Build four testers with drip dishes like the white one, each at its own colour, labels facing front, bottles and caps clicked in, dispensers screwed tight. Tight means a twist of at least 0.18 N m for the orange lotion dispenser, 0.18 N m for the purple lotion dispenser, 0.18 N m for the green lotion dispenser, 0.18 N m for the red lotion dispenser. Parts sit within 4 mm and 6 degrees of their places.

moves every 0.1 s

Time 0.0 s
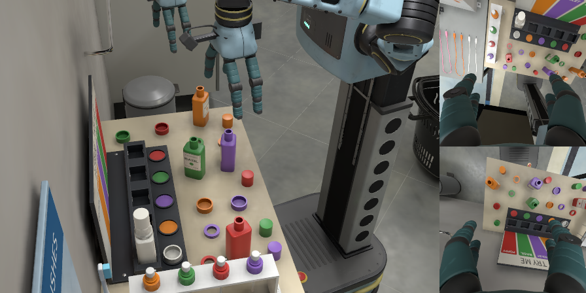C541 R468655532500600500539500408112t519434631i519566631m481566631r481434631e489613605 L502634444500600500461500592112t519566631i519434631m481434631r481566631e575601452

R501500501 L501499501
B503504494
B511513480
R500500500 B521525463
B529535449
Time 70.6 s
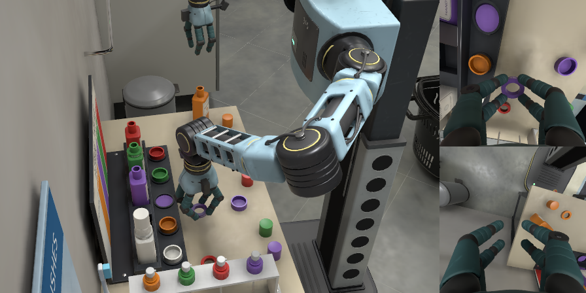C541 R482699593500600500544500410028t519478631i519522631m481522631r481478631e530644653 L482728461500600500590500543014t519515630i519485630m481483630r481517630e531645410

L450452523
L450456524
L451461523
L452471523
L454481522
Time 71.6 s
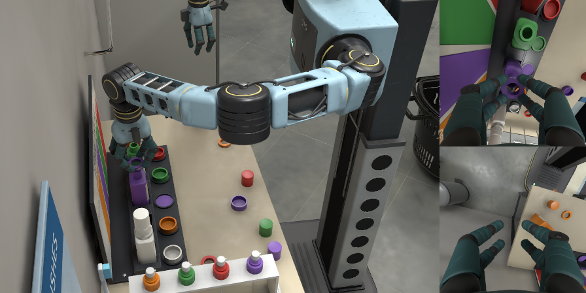C541 R482699593500600500544500410028t519478631i519522631m481522631r481478631e530645653 L447709478501600500590499543014t519515630i519485630m481483630r481517630e508640433

hold
L501503499
hold
hold
hold
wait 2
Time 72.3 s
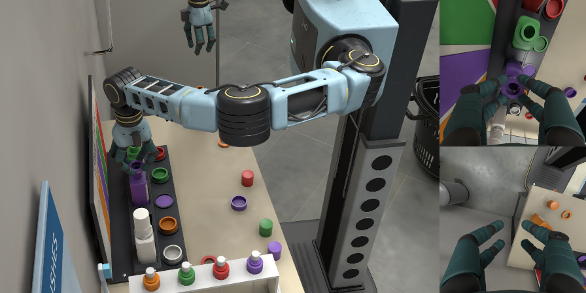C541 R482699593500600500544500410028t519478631i519522631m481522631r481478631e530645653 L447711478500600500590500543014t519515630i519485630m481483630r481517630e507640433

hold
L502499499
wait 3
L501500499
L500502500
L500504500
L501505500
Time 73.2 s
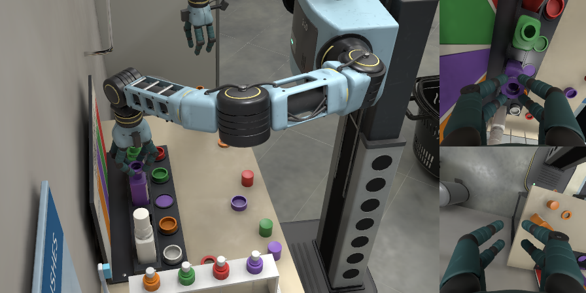C541 R482699593500600500544500410028t519478631i519522631m481522631r481478631e530645653 L447712478500600500590500543014t519515630i519485630m481483630r481517630e507641433

L501505499
L501505499
L501505499
L501506500
L502506500t500494498m500513495
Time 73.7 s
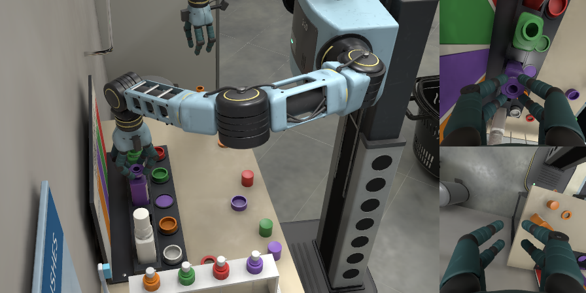C541 R482699593500600500544500410028t519478631i519522631m481522631r481478631e530645653 L447715478500600500590500543014t519515630i519485630m481483630r481517630e507642433

L502506500
L502505499
L501505499
L501506499
L501506500
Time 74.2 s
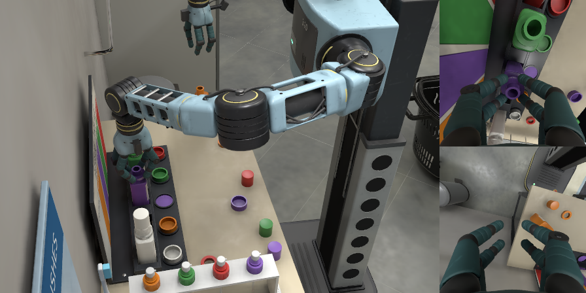C541 R482699593500600500544500410028t519478631i519522631m481522631r481478631e530645653 L447717478500600500590500543014t519515630i519485630m481483630r481517630e507643434

L501504500
hold
hold
Lt500497500i500507498m500507498r500492498
L501500499t500499500i500500501m500500501r500499500
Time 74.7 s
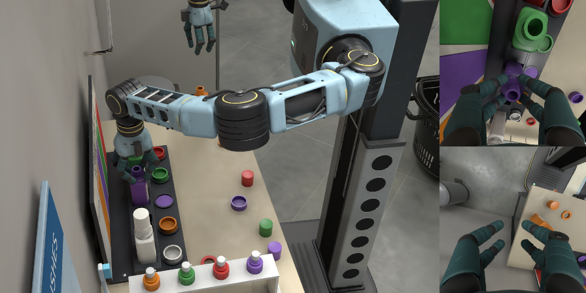C541 R482699593500600500544500410028t519478631i519522631m481522631r481478631e530644653 L447718478500600500590500543015t519516630i519485630m481483630r481517631e507644434

L501499499t500502500i500498500m500498500r500502500
L501498499t500504500i500496500m500496500r500504500
L501493499t500504499i500496499m500496499r500504499
L501487499t500503500
L502479499t500502500i500497500m500498500r500502500e501489499
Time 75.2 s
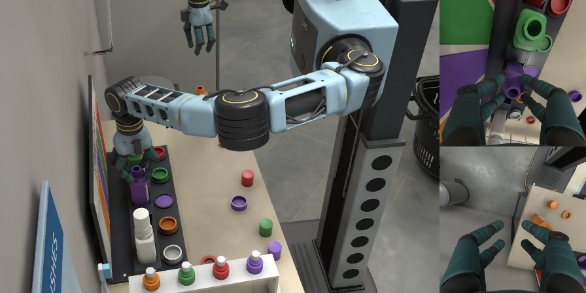C541 R482699593500600500544500410028t519478631i519522631m481522631r481478631e530645653 L447716478500600500590500543024t519520630i519480630m481479630r481522630e507643433

L504475498t500503501i500497501m500498501e502486498
L509478493500501500500i500497501m500498501r500502501
L516485485500502500500t500505501i500495501m500496501r500504501
L527495473500504500500
L536504462500506500500m500497500
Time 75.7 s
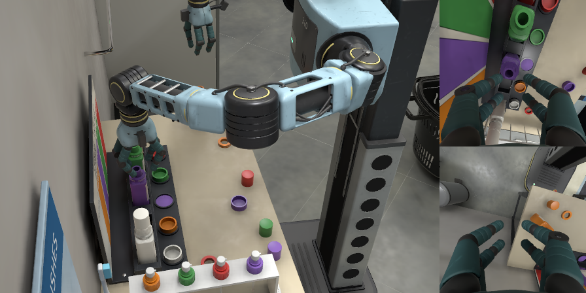C541 R482699593500600500544500410028t519478631i519522631m481522631r481478631e530644653 L452708473499600500591501541033t519525631i519476631m481475631r481525631e512638427

L543513456500507500500i500498500
L546519454500508499500
L547525454500508499500
L547529454500508499500
L547532454500508499500
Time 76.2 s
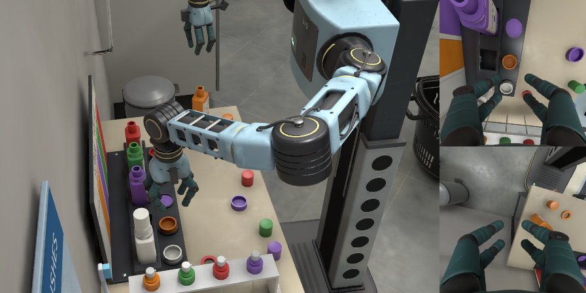C541 R482699593500600500544500410028t519478631i519522631m481522631r481478631e530644653 L471717452499600500595501530036t519526631i519474631m481474631r481526631e532642410

L547534454500508499500
L543534458500507499500
L537534464499506499500
L525532476499504500500
L515530486
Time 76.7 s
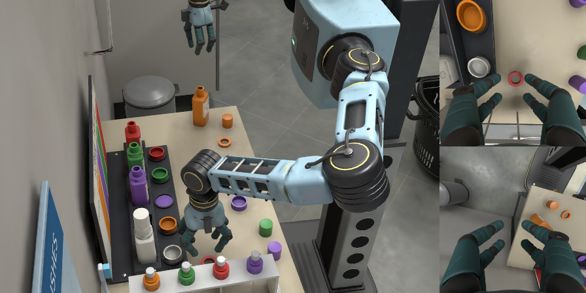C541 R482699592500600500544500410028t519478631i519522631m481522631r481478631e530644653 L488731435500600500598500520036t519526631i519474631m481474631r481526631e552648402

L507523494500501500500
L503516498
hold
L501503500
L501500500
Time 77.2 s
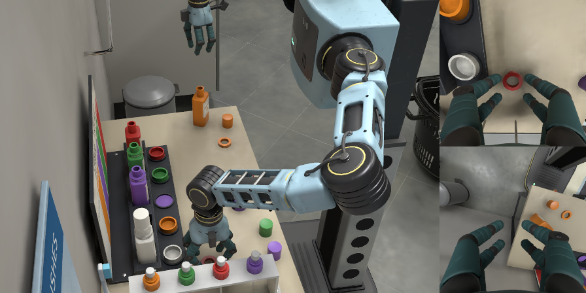C541 R482699592500600500544500410028t519478631i519522631m481522631r481478631e530644653 L491740433500600500598500519036t519526631i519474631m481474631r481526631e552649403

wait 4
L500499501
hold
hold
hold
L501505502e494499501
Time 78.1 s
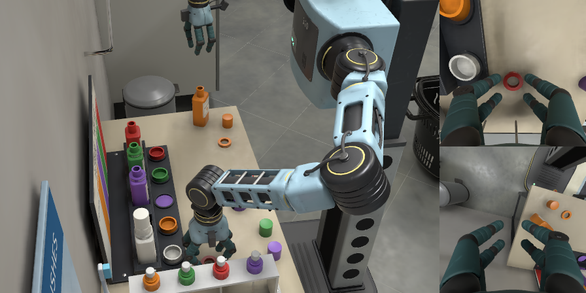C541 R482699592500600500544500410028t519478631i519522631m481522631r481478631e530644653 L490740433500600500598500519036t519526631i519474631m481474631r481526631e551649403

L501511502t500499500i500501500m500501500r500498500e491499502
L501514502t500496499i500506499m500506499r500493498
L501514501t500495500i500505500m500505500r500495500
L501510501t500495500i500505500m500507500r500495500
Lt500496500i500504500m500504500r500496500
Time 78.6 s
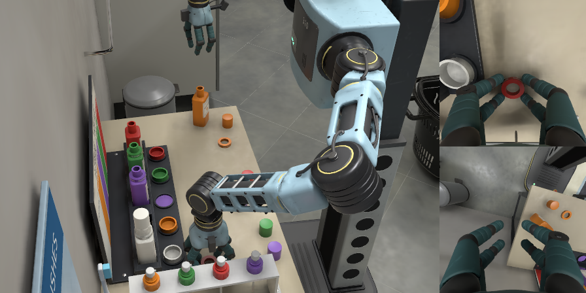C541 R482699593500600500544500410028t519478631i519522631m481522631r481478631e530644653 L490745434500600500598500519026t519521631i519479631m481479631r481521631e548649403

Lt500495500i500504500m500504500r500496500
Li500504500m500504500r500496500
Lt500496500i500504500m500504500r500496500
Lt500497499i500505498m500505498r500495498
Lt500494497i500511496m500511496r500488496
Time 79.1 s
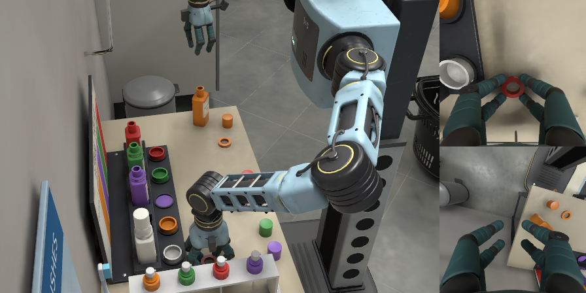C541 R482699593500600500544500410028t519478631i519522631m481522631r481478631e530644653 L490745434500600500598500519019t519517631i519483631m481482630r481518631e548649403

L501502499t500491496i500515494m500516494r500484494
L501496499m500513495
L501489500r500486495
L499480503
L496474508
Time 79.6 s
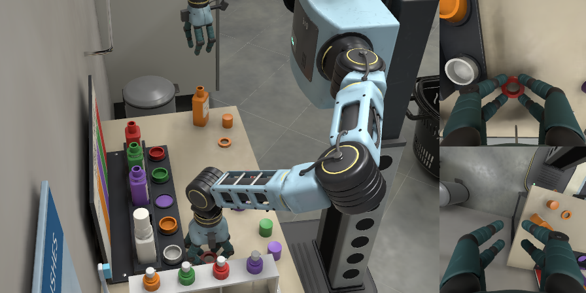C541 R482699592500600500544500410028t519478631i519522631m481522631r481478631e530644653 L490741434500600500598500519015t519516629i519484630m481484630r481517630e549649403

L489472520
L481471533
L473471545
Re499501500 L469470553e452488518
L467470557
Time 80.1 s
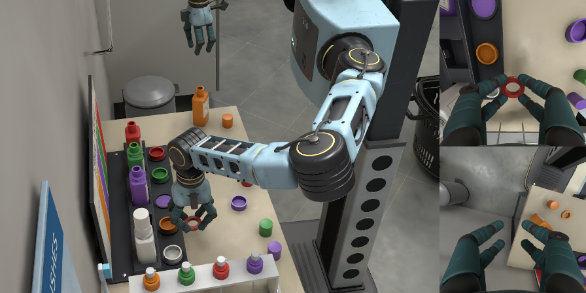C541 R482699592500600500544500410028t519478631i519522631m481522631r481478631e530644653 L479728452500600500598500519015t519515629i519484630m481484630r481517630e538646407

L467470558
L467471558
L467472558
L467474557
L467475557e459491545
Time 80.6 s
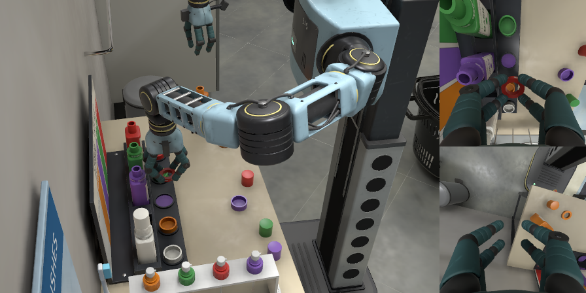C541 R482699593500600500544500410028t519478631i519522631m481522631r481478631e530644653 L464715478501600500598499519015t519515629i519484630m481484630r481517630e516641422

L467477557e463492548
L466480557e466493553
L466484557e469500557
L466487557e474503560
L468492555
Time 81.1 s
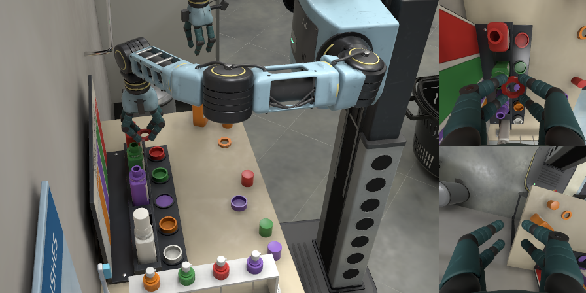C541 R482699593500600500544500410028t519478631i519522631m481522631r481478631e530644653 L448707505501600500598499519015t519515629i519484630m481484630r481517630e501639447

L469496551
L475501542
L482505530
L490510516t499494498
L495512505
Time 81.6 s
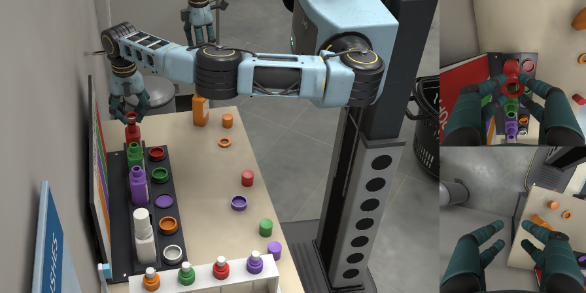C541 R482699593500600500544500410028t519478631i519522631m481522631r481478631e530644653 L439708521501600500598499519015t519516629i519484630m481484630r481517630e497643471

L499510499
L500506498
hold
hold
hold
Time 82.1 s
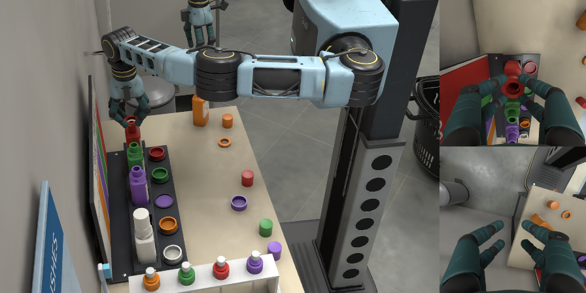C541 R482699593500600500544500410028t519478631i519522631m481522631r481478631e530644653 L439711521500600500598500519015t519516629i519484630m481484630r481517630e496645472

hold
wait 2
L502499498
L502499497
hold
hold
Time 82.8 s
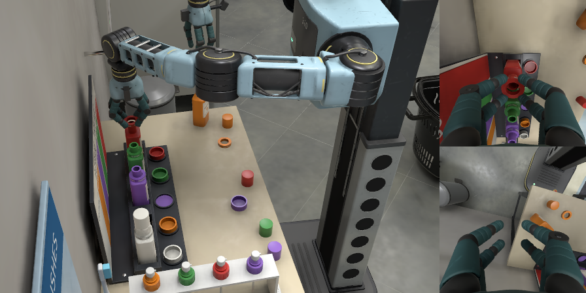C541 R482699593500600500544500410028t519478631i519522631m481522631r481478631e530644653 L439711521500600500598500519015t519516629i519484630m481484630r481517630e496645471

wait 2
L502501499
L501503499
L501504499
L501505499
L502505499
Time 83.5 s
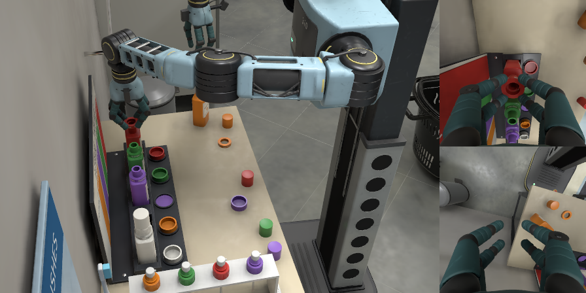C541 R482699593500600500544500410028t519478631i519522631m481522631r481478631e530644653 L439712521500600500598500519015t519516629i519484630m481484630r481517630e496646471

L502505499
L501505499
L501505499
L501505499
L502506499
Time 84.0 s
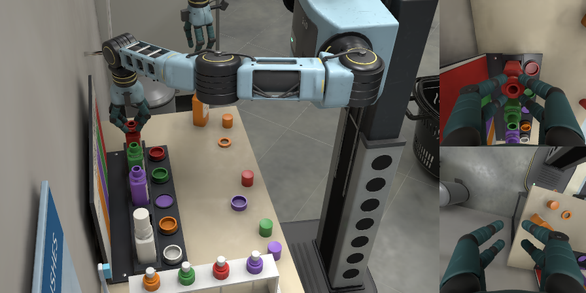C541 R482699593500600500544500410028t519478631i519522631m481522631r481478631e530644653 L439715521500600500598500519015t519516629i519484630m481484630r481517630e496647471

L502506499
L502506499
L501505499
L501505499
hold
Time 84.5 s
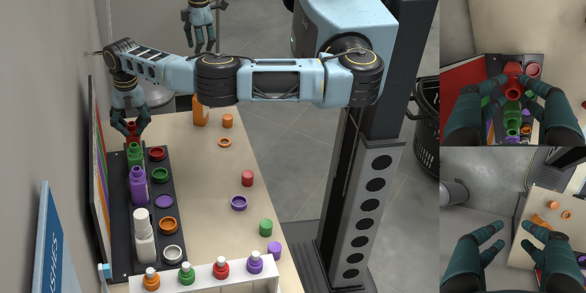C541 R482699593500600500544500410028t519478631i519522631m481522631r481478631e530644653 L439718521500600500598500519015t519516629i519484630m481484630r481517630e497648472

hold
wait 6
L502499499t500496499i500510496m500509497r500489496
L502498499t500499500i500503499m500503499r500496499
Lt500501500i500499500m500499500r500501500
L501496499t500503500i500497500m500497500r500503500
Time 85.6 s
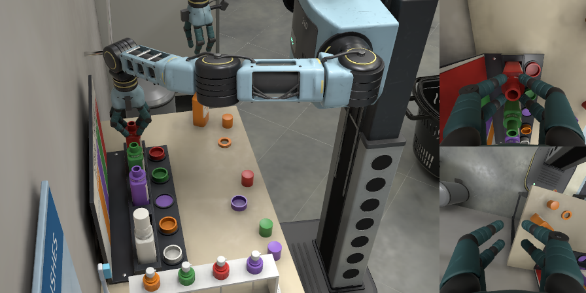C541 R482699593500600500544500410028t519478631i519522631m481522631r481478631e530644653 L439718521500600500598500519018t519517630i519483630m481483630r481518630e497648472

L501492499t500504500i500496500m500496500r500504500
L502486499
L502479499
L504475498500498500500t500502500i500497500m500498500r500502500
L510476494500492500500t500502501i500497501m500497501
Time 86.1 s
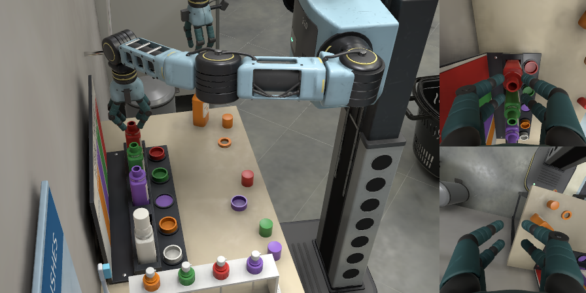C541 R482699593500600500544500410028t519478631i519522631m481522631r481478631e530644653 L439711521500600500598500519026t519521630i519479630m481479630r481522630e496645470

L520481488500484500500t499506501i500494501m500494501r500505501
L534489479500472500500r500505501
L546498472500462499500m500496500
L554506467500455499500t500502500i500498500
L558512466500452499500
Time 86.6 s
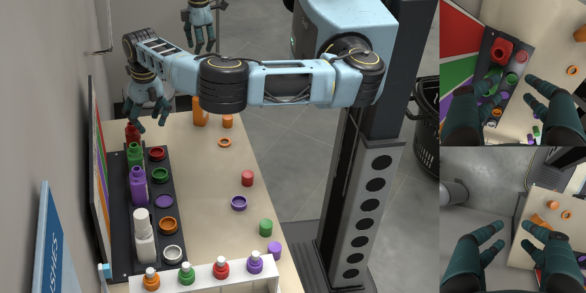C541 R482699593500600500544500410028t519478631i519522631m481522631r481478631e530644653 L454708511499600500580501560037t518527631i519473631m481473631r481527631e500638451

L560518465500451499500m500499500
L560521466500451499500e523496455
L559524465500451499500e524499459
L559526465500451498500e526502461
L559528465501451498500
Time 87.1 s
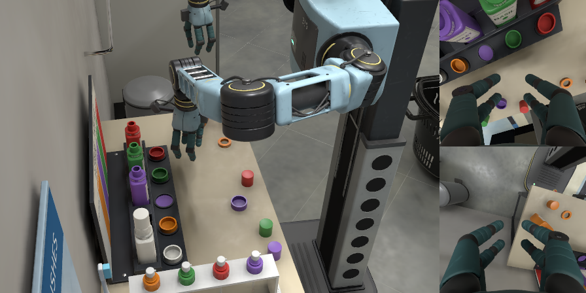C541 R482699593500600500544500410028t519478631i519522631m481522631r481478631e530644653 L480717496499600500516500599038t518527631i519473631m481473631r481527631e510637430

L559528466500451499500
L559528467500451499500
L556528468500454499500
L546527474500462499500
L534525482500473499500
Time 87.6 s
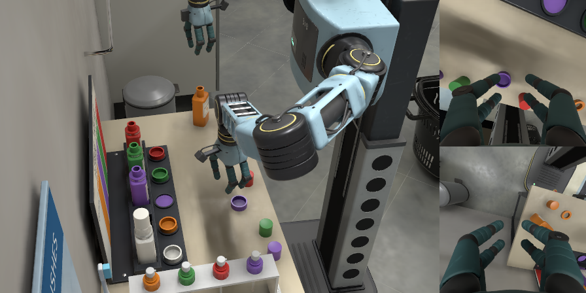C541 R482699593500600500544500410028t519478631i519522631m481522631r481478631e530644653 L504730481499600500446499584038t518527631i519473631m481473631r481527631e525644414

L519522490500484499500e514519491
L509518495e506516497
L503513498e501511500
L502507499
L501503500
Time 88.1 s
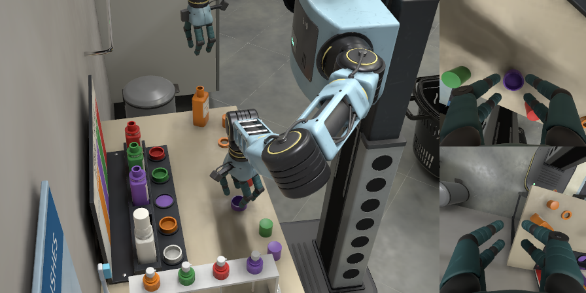C541 R482699593500600500544500410028t519478631i519522631m481522631r481478631e530644653 L509737478500600500435500576038t518527631i519473631m481473631r481527631e528650412

hold
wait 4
L500500500
L500500501
hold
hold
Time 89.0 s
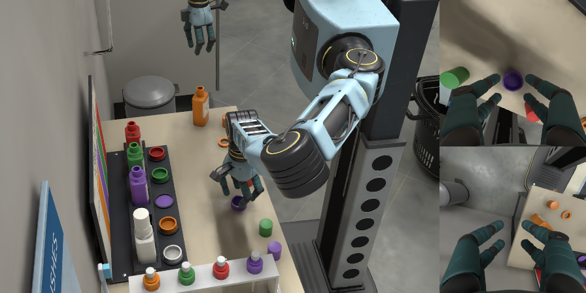C541 R482699593500600500544500410028t519478631i519522631m481522631r481478631e530644653 L509738479500600500435500576038t518527631i519473631m481473631r481527631e528650412

hold
L501505500
L502511500i500501500m500501500r500498500
L502515500t500496499i500506499m500506499r500493498
L501514500t500496500i500505500m500504500r500495500
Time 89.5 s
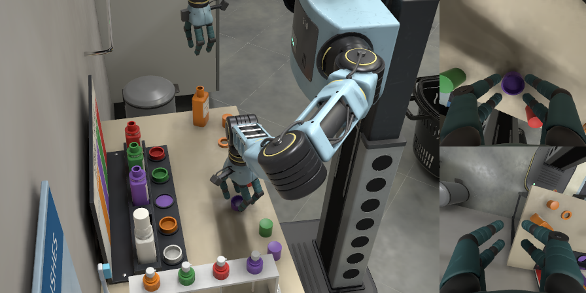C541 R482699593500600500544500410028t519478631i519522631m481522631r481478631e530644653 L509742479500600500435500576034t518526631i519475631m481475631r481524631e527651413

L501510500t500496500i500505500m500504500r500495500
Lt500496501i500504501m500504501r500496501
L501502500t500496500i500504500m500504500r500496500
Lt500495500i500504500m500504500
Lt500498499i500504499m500503499r500496499
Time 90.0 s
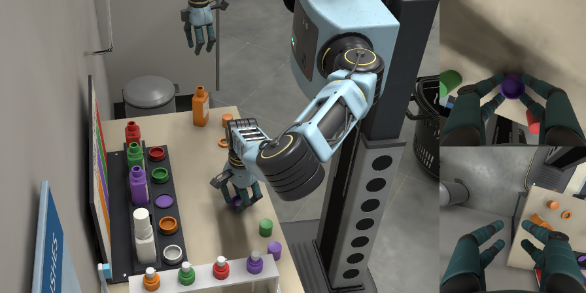C541 R482699593500600500544500410028t519478631i519522631m481522631r481478631e530644653 L509744479500600500435500576025t518520631i519479631m481480631r481519631e526653414

Lt500495498i500510497m500508497r500491497
Lt500492497i500515495m500514495r500486495
L501498500
L501490500t500496499i500509497m500507498r500491497
L499481500500498500500
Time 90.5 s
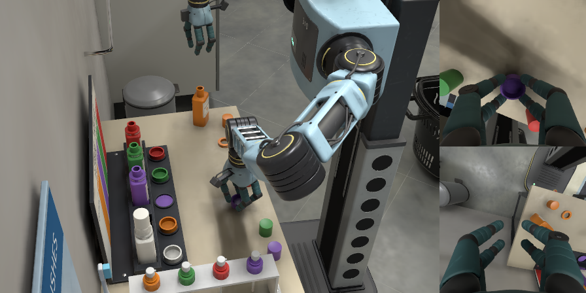C541 R482699593500600500544500410028t519478631i519522631m481522631r481478631e530644653 L509742479500600500435500576022t519519630i519482631m481482630r481518631e527652413

L495477500500490500500m500506498
L489477500500481500500
L481480500500468500500e497492502
L473482500500456500500
L468485500500448500500t500494498i500511496m500509497r500488496
